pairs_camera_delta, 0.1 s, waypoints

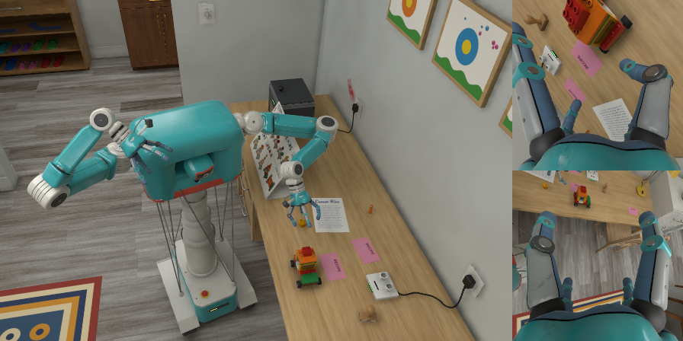R -316 -18 1338, 71 65 28, -43 71 -56, 126, tips 0 -73 123, 72 0 123, 0 72 123, -72 0 123. L 198 198 1656, 28 94 20, -96 28 2, 79, tips 0 46 123, 96 0 108, 0 -46 123, -93 0 111. Base. Camera 1412, 1 -75 -67

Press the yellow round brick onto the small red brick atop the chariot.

R: position x=+0 y=+0 z=+0 rotation rx=+0.0 ry=+0.0 rz=+0.1 ring ring_x=+0 ring_y=+0 ring_z=+0 | L: position x=+0 y=-23 z=+100 rotation rx=+15.5 ry=-2.3 rz=+6.7 grip=-1 thumb thumb_x=+0 thumb_y=+0 thumb_z=+0 index index_x=-1 index_y=+0 index_z=+1 middle middle_x=+0 middle_y=+0 middle_z=+0 ring ring_x=-3 ring_y=+0 ring_z=-3 | base forward=+0 left=+0 turn_left=+0.0
